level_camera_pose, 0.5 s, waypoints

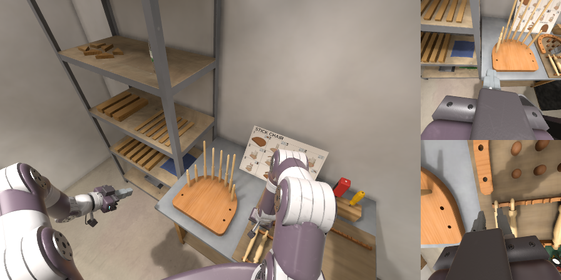R 224 905 377, 2 98 18, 87 7 -49, 28. L -341 700 423, 53 57 63, 75 3 -66, 0. Base. Camera 1774, 0 69 73, 100 0 0
R556726344502598518587507451028 L415675356553557563575503434000 B500500500

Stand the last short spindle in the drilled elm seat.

R555733339500600501584500446028
